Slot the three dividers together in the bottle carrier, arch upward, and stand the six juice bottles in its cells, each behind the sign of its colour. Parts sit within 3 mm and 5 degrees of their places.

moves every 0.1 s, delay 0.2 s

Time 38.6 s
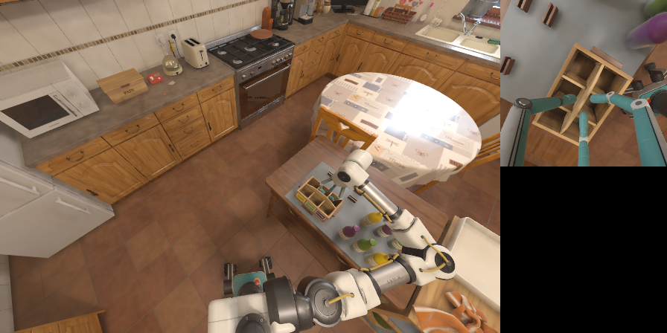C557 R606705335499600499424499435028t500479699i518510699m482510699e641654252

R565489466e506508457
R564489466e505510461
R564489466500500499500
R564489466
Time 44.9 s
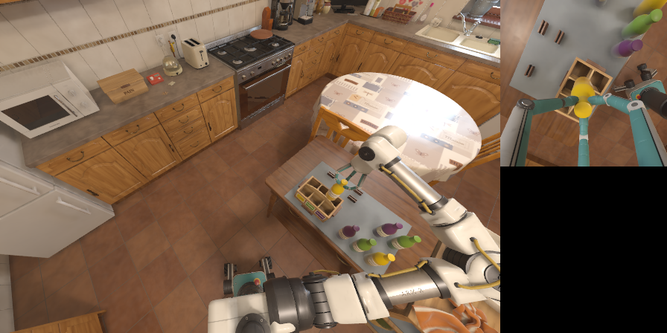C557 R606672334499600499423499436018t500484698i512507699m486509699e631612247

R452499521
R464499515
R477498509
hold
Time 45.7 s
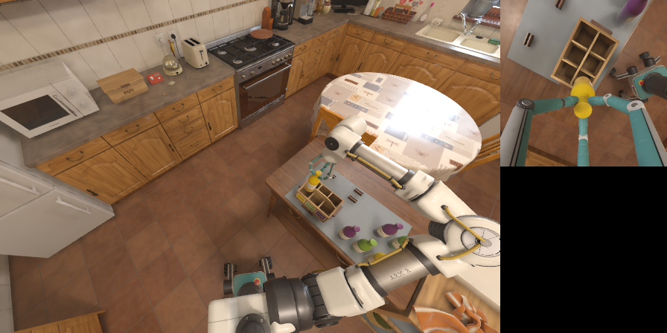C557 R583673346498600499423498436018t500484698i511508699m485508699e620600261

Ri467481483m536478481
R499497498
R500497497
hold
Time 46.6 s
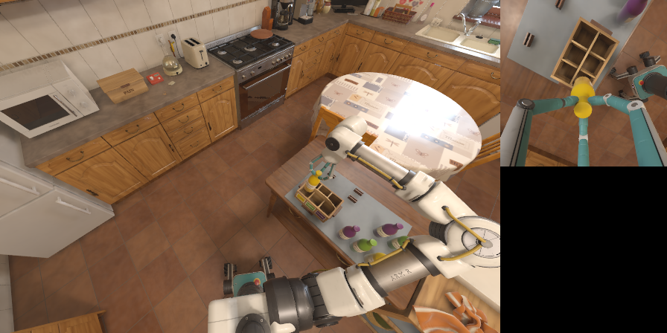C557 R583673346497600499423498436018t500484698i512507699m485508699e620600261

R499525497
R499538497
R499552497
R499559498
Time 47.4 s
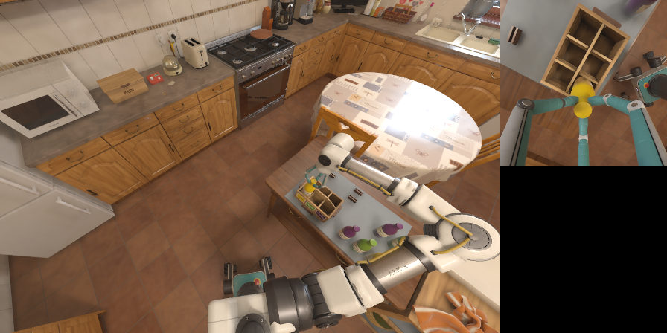C557 R583695345498600499423498436018t500484698i512508699m485508699e624607263

R499509499t499526490i468480483m536477480
R498504499
R498501499
R499501499t499525491i469482484m534479482
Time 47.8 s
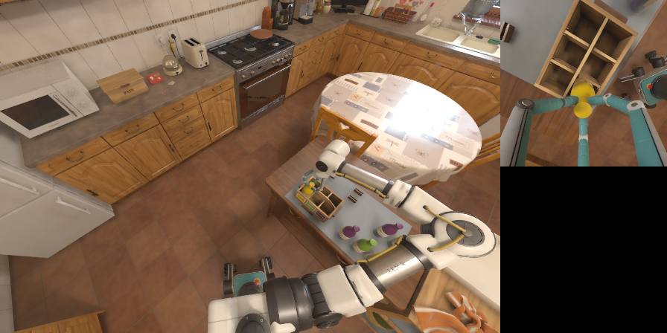C557 R583702345497600499423498436018t500484698i512507699m485508699e625610264

R499500498t499522493i473484487m531481485
R499501498t499520494i475485488m528482486
Rt499518494i477486489m526483487
R499503499t499513496i483490493m520487492
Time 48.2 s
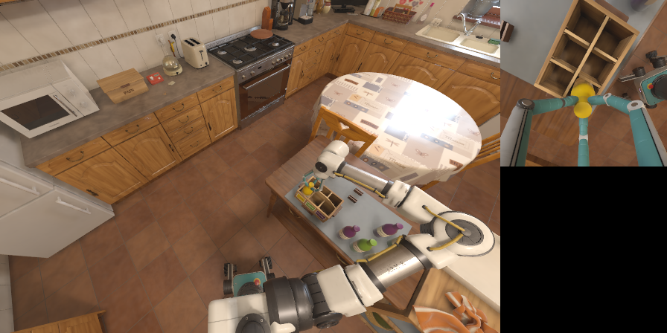C557 R583703345497600500423498436018t500484698i512507699m485508699e625611265

Rt500505499i494497498m507496498
Rt500499500i500501500m499500500
R500502499i501500500m499500500
Rt500498500i501500500m499500500
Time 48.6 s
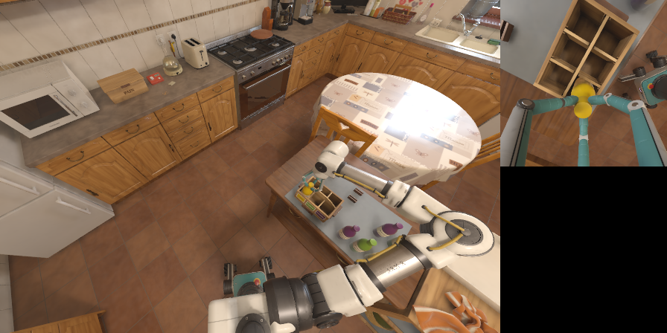C557 R583703346497600500423498436020t500484699i513508699m485509699e625611265

Rt500498500i502500500m499500500
Rt500494500i506503500m496502500
Ri508504500m494503500
Rt500495500i506503500
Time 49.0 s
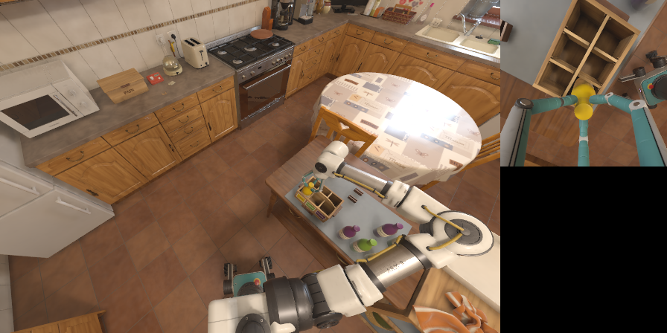C557 R583704345497600500423498436025t500481699i515509699m482510700e625611265

Rt500498501m498501500
R498497498501499498500
R497496498501499497500m501500500
R496496498
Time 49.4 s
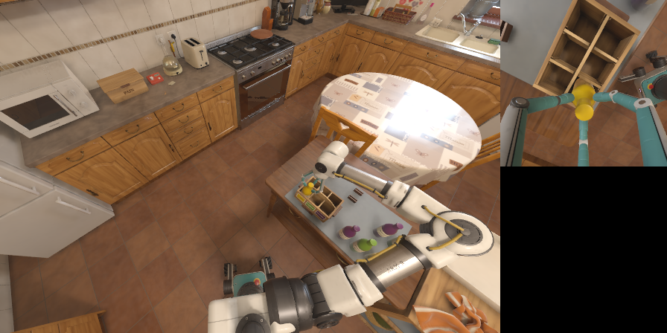C557 R583704345497600500423498436038t500475699i522513699m477513700e625611265

R497496499t500503500i498499500m503499500
R498497499t500508500i493496500m507496500
R499498499t500511500i490494500m510494500
Rt500504499i496498499m505497499
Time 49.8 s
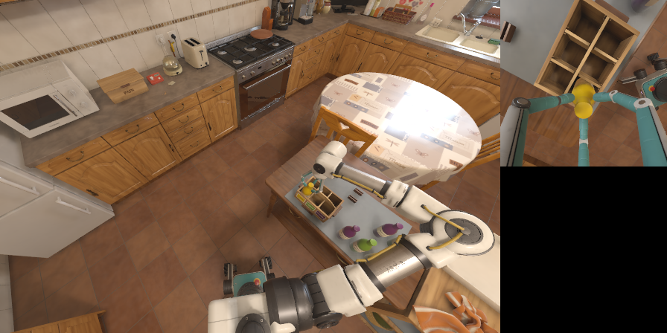C557 R583703345500600500423500436037t500476700i522512699m478513700e624610265

Rt500512496i486492495m516491494
Rt500522491i474485488m528484487
Rt500527489i467481484m534480483
Rt500519493i477487490m525484489
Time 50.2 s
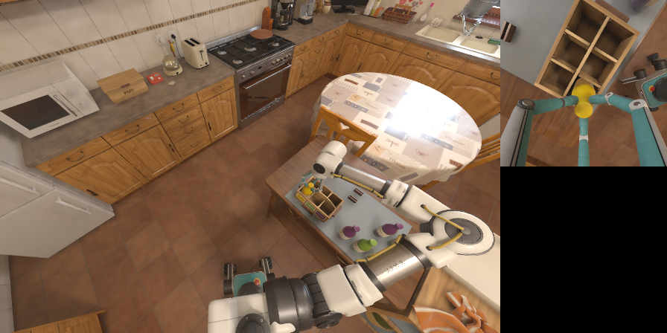C557 R583703345500600500424500436020t500484699i514508698m485509699e624610265

Rt500517494i478488491m524484489
hold
R499494498
R499488499
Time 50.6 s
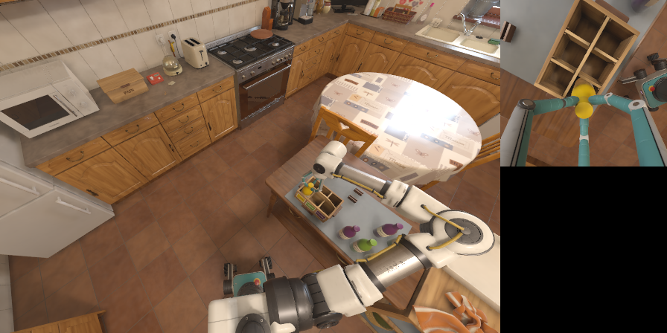C557 R583703345500600500424500436019t500485698i513508698m485509699e624610265

R499479500500499501500
R500472501499499502500t500520493i475485489m527482487
R500471501t500522491i471483486m531480484
R500474500499500502500t500525490i468482484m534478482e498495497
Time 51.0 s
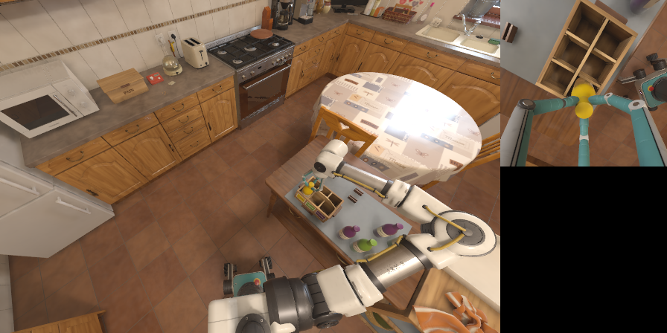C557 R583701345500600500424500435019t500485698i513508698m485509699e624609265

Re499496498
hold
R499494498
hold
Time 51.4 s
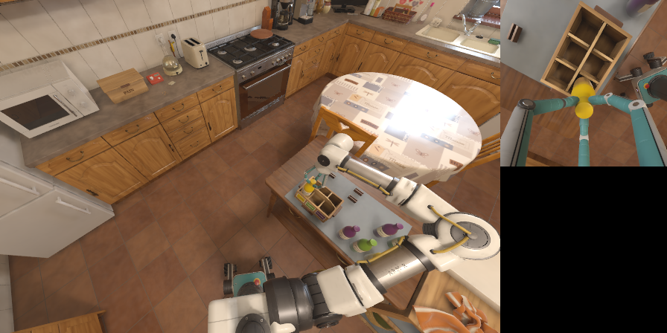C557 R583694346497600499424497435018t500486698i513508698m486509699e623607264

hold
R500503500
R501510500501500499500
R501519500
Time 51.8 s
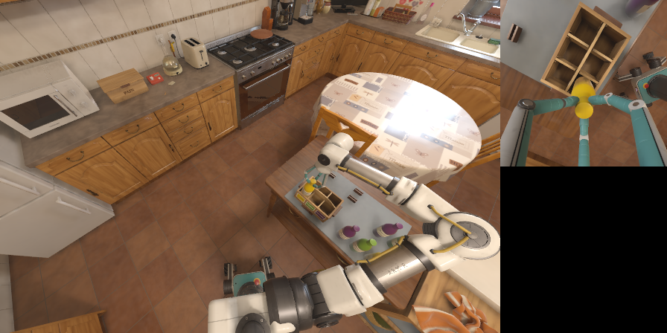C557 R583693346497600499424497435018t500486698i513508698m486509699e623607264

R501524499
R500521499
R500515499
R499508499
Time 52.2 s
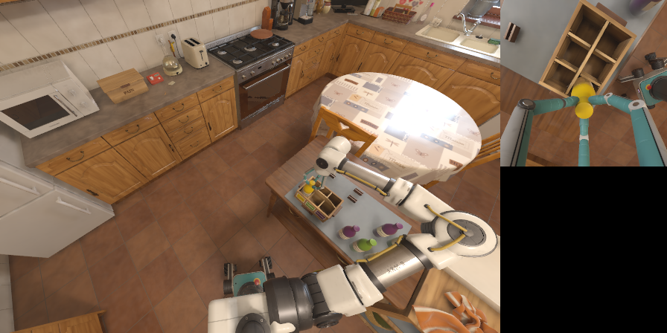C557 R583699346498600499424498435018t500486698i513508698m486509699e624609265

hold
R498501498
R499500498t500522492i470483486m531478484
R499501498t500519493i474485488m527480486
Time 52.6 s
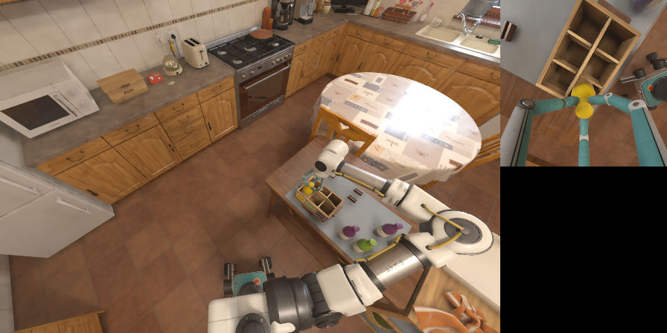C557 R583703346498600500424498435018t500486698i513508698m486509699e624610266

R499500499t500517494i477487490m525482488
R499501499t500516495i479488491m523484489
R499503499t500512497i485491494m517488493
Rt500504499i495497498m506496498
R499502498t500500499i501500500m500501500
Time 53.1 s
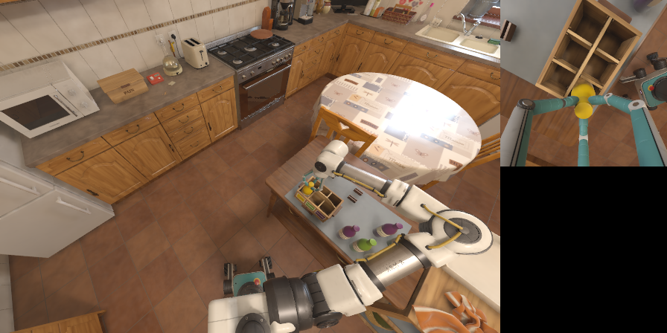C557 R583704347498600500424498435019t500485698i513508698m485509699e625611266

Rt500499500i501501500m499501500
Rt500499500i501501500m499501500
Rt500498500i502501500m498501500
Rt500494500i505503500m496502500
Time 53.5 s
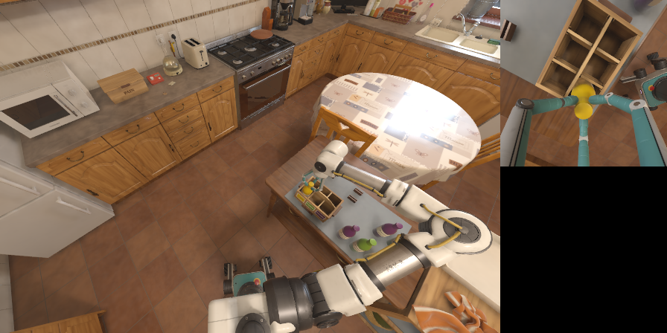C557 R584704347498600500424499435023t500483698i514509698m483510699e625611266

Rt500493501i506503501m496502500
hold
R499497499i503501501
R499488499
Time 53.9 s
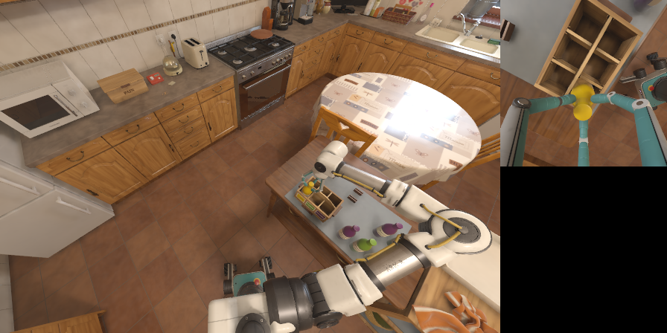C557 R583705346498600500424498435033t500477699i519511699m480512699e625611266

R499477499
R500462497
R504452492
R515459478
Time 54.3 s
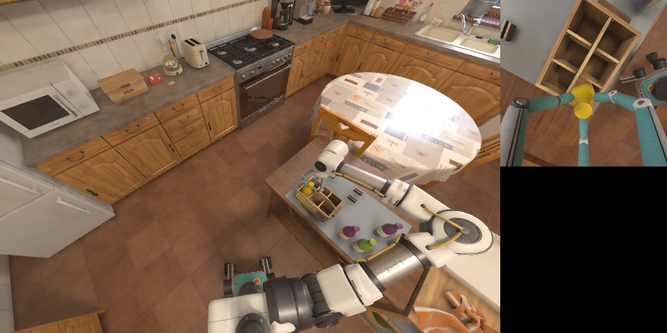C557 R583702346498600500424498435037t500475699i521512700m478512699e625610265

R527473462e527520459
R535489450
R538499445e542563451
R533503451500500499500e538575461
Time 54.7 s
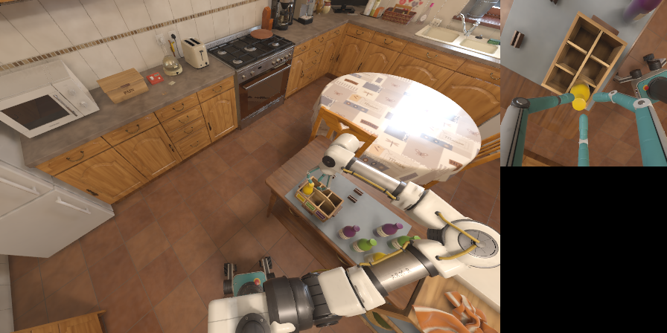C557 R586691343498600500424499435037t500475699i521512700m478512699e628610258

R526505460e529568470
R520504468e517543474
R517503472e507510470
R519503469e499482459
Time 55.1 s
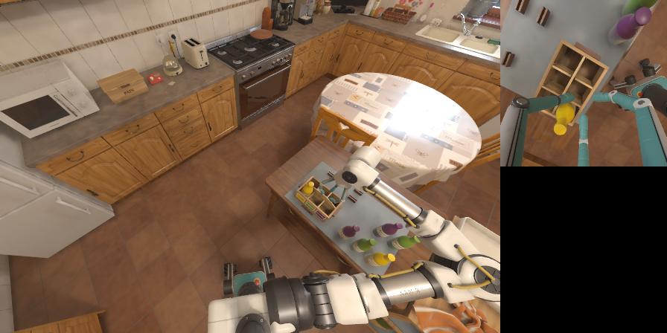C557 R598690327498600501424499435037t500475699i521512700m478512699e639629244

R527504459e492465442
R535505449e488464428
R540506442500501499500e484470421
R541506440
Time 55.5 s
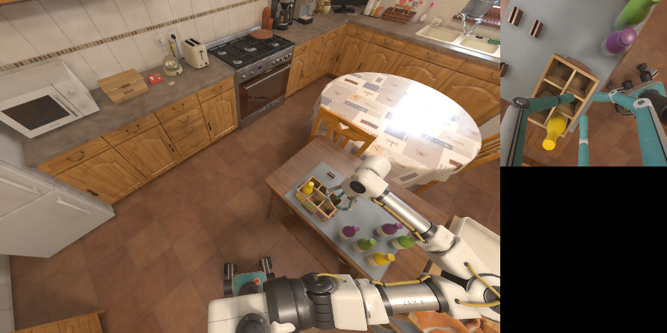C557 R603692317499600500424499435037t500475699i521512700m478512699e639629233

R538506444
R533505452
R525504462
R518503473
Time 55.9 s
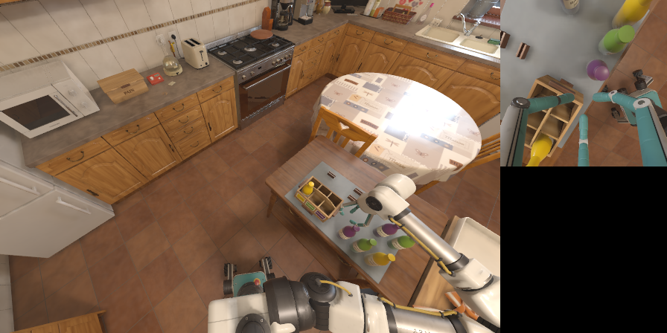C557 R616694300499600501424500435037t500475699i521512700m478512699e634619209

hold
R504500492
hold
hold
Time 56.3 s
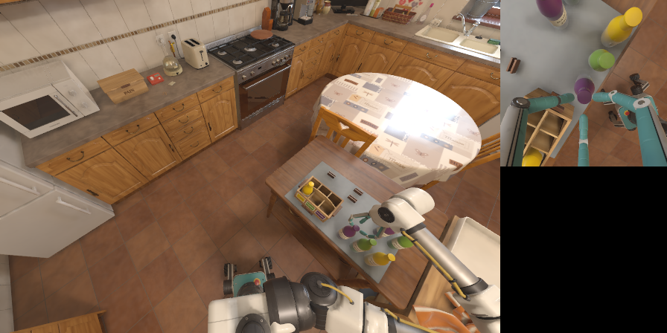C557 R623695291499600501424500436037t500475699i521512700m478512699e629618198

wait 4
R499499500
hold
hold
R499503500
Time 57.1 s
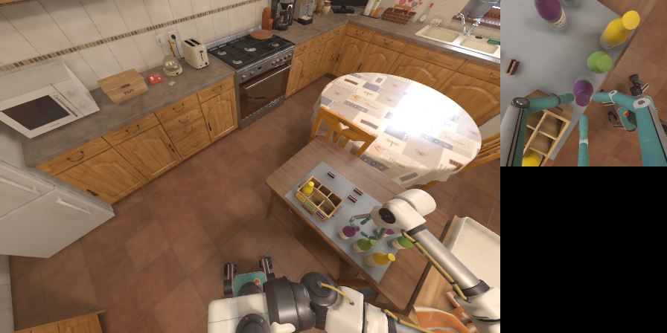C557 R623695290500600500424500436037t500475699i521512700m478512699e629617197

R499509500
R499518500
R499524500
R499523500
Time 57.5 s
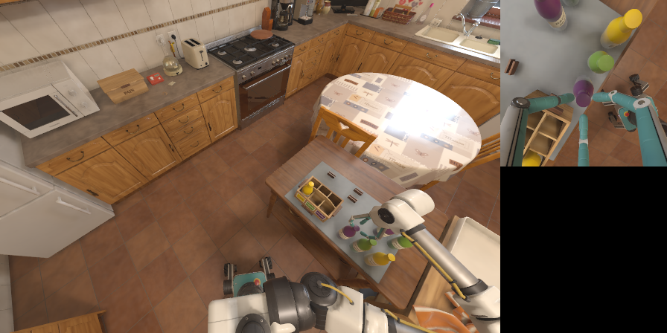C557 R623697290499600500423500436037t500475699i521512700m478512699e629618198

R499519499t500503500i497499500m502499500
R499512499t500508500i493496500m507496500
R499507499500500499500t500501500i498499500m502499500
Rt500508498i489494497m511494497
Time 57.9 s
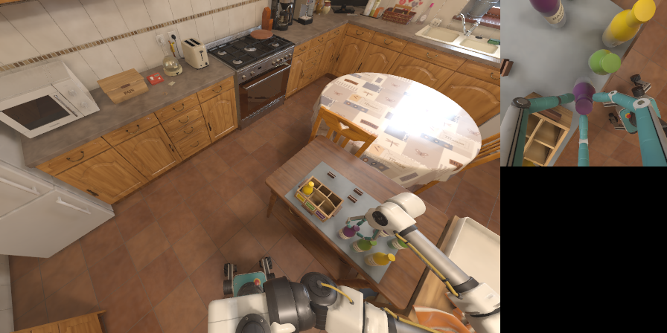C557 R623704290499600500423500436034t500477699i520512700m479512699e630618199

Rt500502500i498499500m502499500
Rt500504500i501500500m503498500
Rt500505499i492495498m508496498
Rt500515494i477487490m521487491
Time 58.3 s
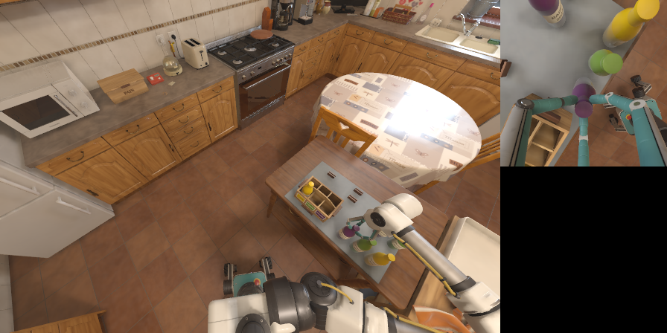C557 R623705290500600500424500436023t500482699i516509699m485509699e630618199

Rt500522491i468482485m529483486
R499498499t500516494i475485489m523486490
R499493499m523487490
R499486500
R498474506t500517494i474484488m525487489
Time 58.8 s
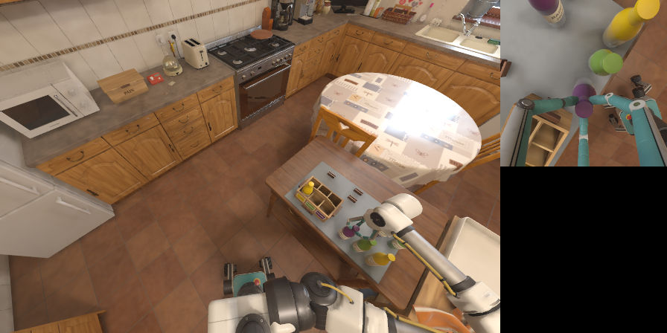C557 R623705290500600500424500436019t500485698i514509699m486508699e630618199

R496463513t500520492i471482486m529485486
R494455527500500501500t500523491i467480484m532483484
R492449539t500524490i466479482m533482483
R491447548
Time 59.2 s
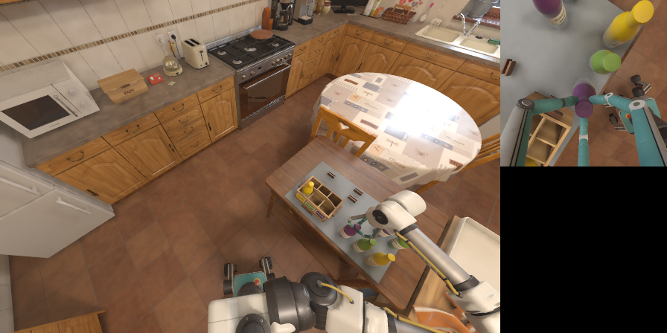C557 R623700292500600500423500436019t500485698i514509699m487508698e630618200

R490448552
R490453553499500501500
R490460554
R490469553e506514566
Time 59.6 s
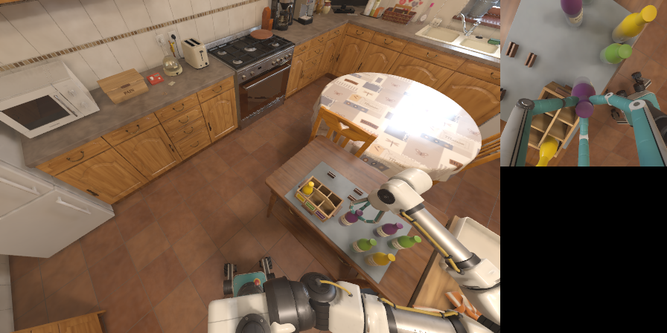C557 R621685305500600500424499436018t500485697i514509699m487508698e635620214

R491478551500500502500e496493553
R491485544e488476539
R492489536e486473529
R493493525e489481521
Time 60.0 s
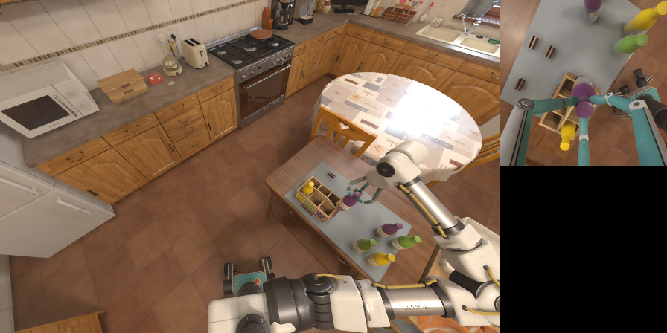C557 R619676319499600498424498435018t500485697i514509699m487508698e638624234

R495495515
Rt500523491i465479482m534483483
R498497501
hold
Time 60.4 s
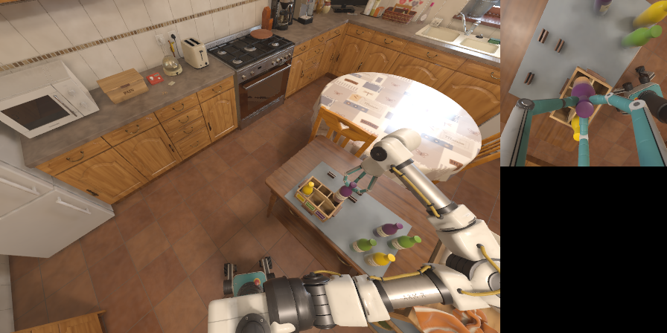C557 R617674331498600498424497436018t500485697i514509699m487508698e634616242

hold
hold
hold
R499497497
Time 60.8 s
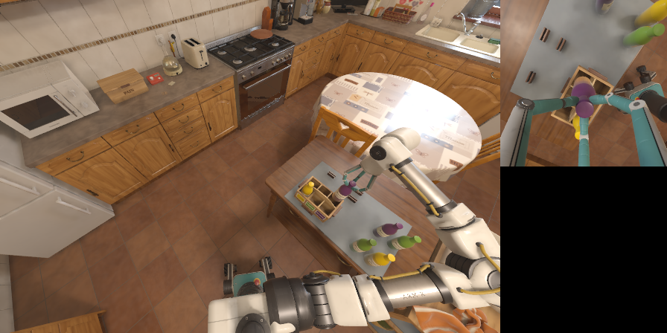C557 R617673332497600499424497435018t500485697i514509699m487508698e634616242

hold
hold
hold
hold
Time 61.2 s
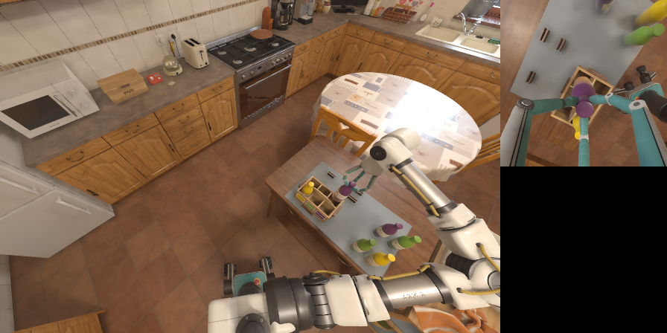C557 R617673331497600499424497435018t500485697i514509699m487508698e634616242

R499503499
R499511499
R499525499
R499538499t500522492
R499551499e512532501
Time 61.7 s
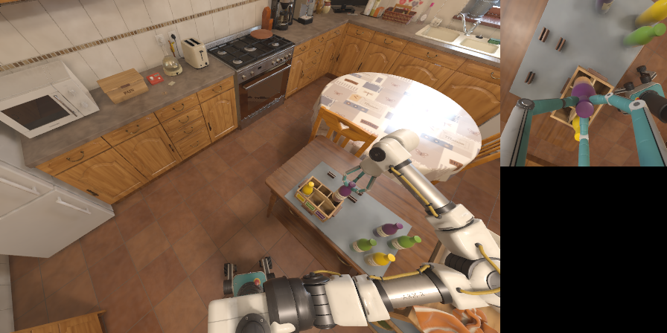C557 R617676331497600499424497435018t500485697i514509699m487508698e634617242

R499558499e512535501
R498555499e510531501
R498546499
R498531499
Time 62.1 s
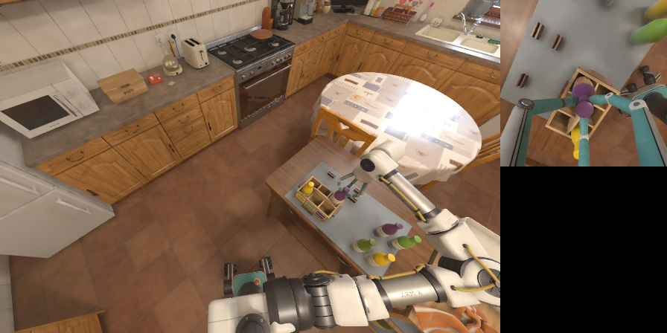C557 R617691331497600499424497436018t500485698i514509699m487508698e637625242

R498519498
R499509498
R499504498
hold
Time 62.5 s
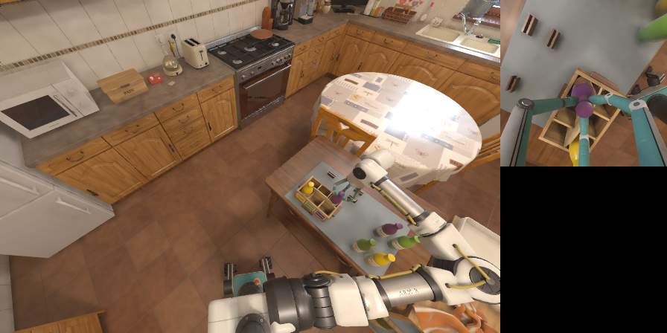C557 R617702331497600499424497435018t500485698i514509699m487508698e639631242

R499500499t500520493i468482484m532485485
R499500499t500516494i472484486m528487487
R498500499t501514496i474486489m525489489
R499501499t501512497i476487490m523490491
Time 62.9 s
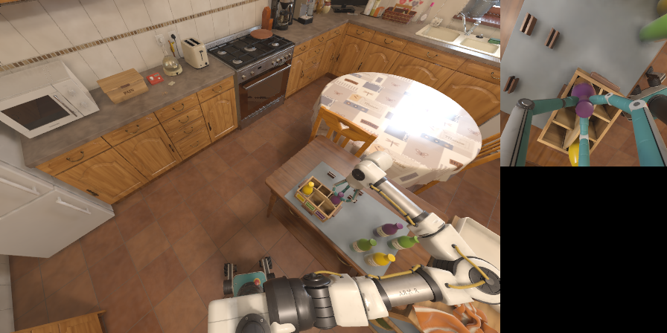C557 R617703331497600499424497435018t500485698i514509699m487509698e639632242

R499503499t500509497i482490493m517493493
R499502499t500503499i494497498m506497498
Rt500500499i501500500m500501500
Rt500499500i501500500m499500500
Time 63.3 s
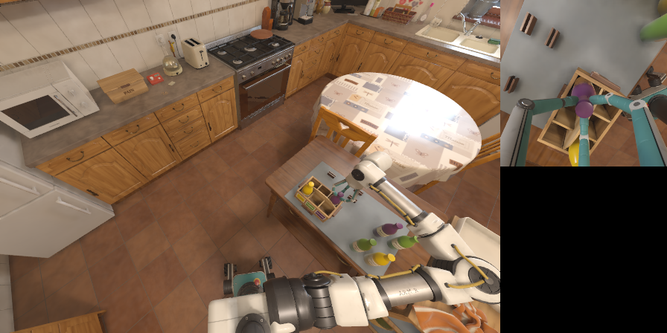C557 R617704332498600499424497435019t500484698i514509699m487509698e640632242

Rt500498500i501500500m499501500
Rt500498500i502501500m499501500
Rt500494500i505502500m495503500
Rt500494501i505502500m494503500
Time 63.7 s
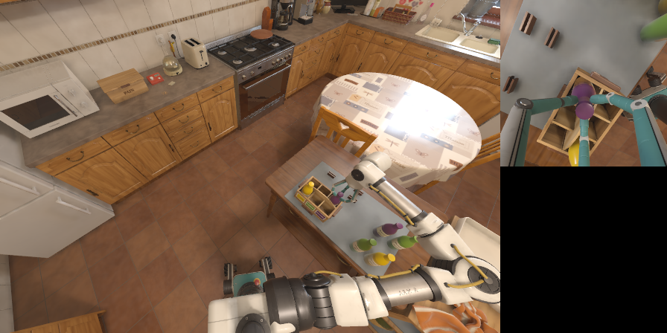C557 R617704332497600499424497435024t500482698i516510699m484510699e640632242

hold
R499496499t500497501
R499488499m499500501
R499477498
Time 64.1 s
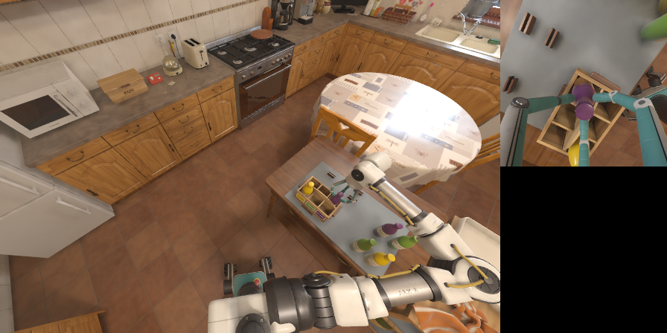C557 R617704332497600499424497435036t500476699i521512699m479513699e640632242

R500462495
R502453489m500499500e496481491
R506460475500500499500e493469475
R512475461e492466458
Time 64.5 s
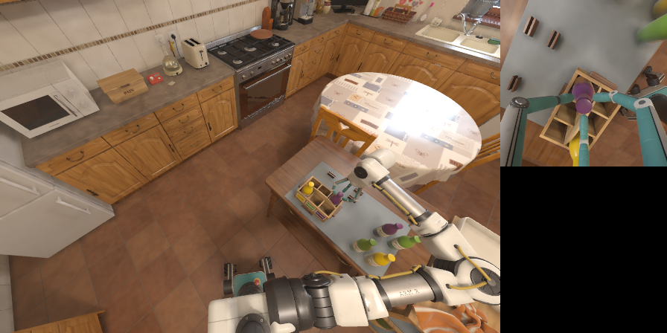C557 R618698331497600499424497435038t500475699i521512699m478513700e639631242

R517491447e490467443
R521500437e491477433
R523504431500500499500e488482427
R523506428e484484425
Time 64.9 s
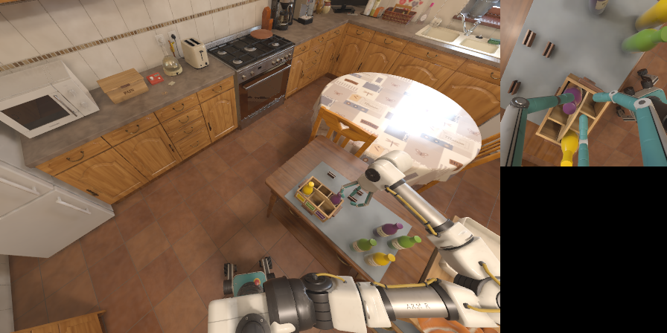C557 R621690320499600499424498435037t500475699i521512699m478513700e637621232

R523507427500500499500
R523507427
R522507429500501499500
R521506435
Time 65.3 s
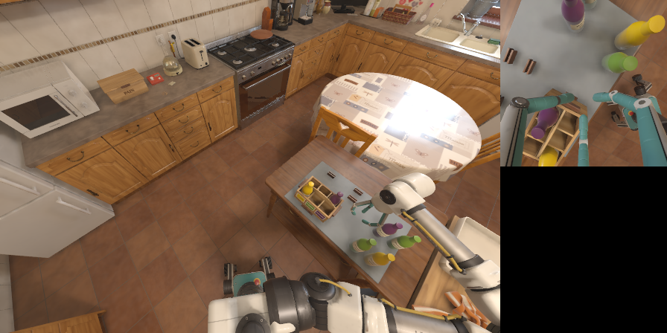C557 R628692299499600500424499435037t500475699i521512699m478513700e631615210

R517505445e482512449
R513503458e492523461
R508502472e500527474
R504501484
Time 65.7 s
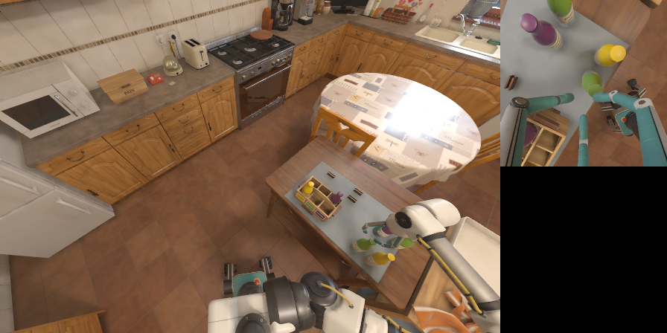C557 R635694280500600500423500436037t500475699i521512699m478513700e623613190

hold
hold
hold
hold
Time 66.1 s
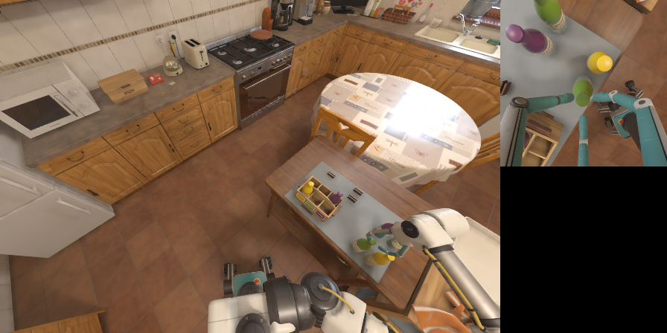C557 R636695275500600500423500436037t500475699i521512699m478513700e622620183

hold
hold
R499498501
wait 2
R499499501
hold
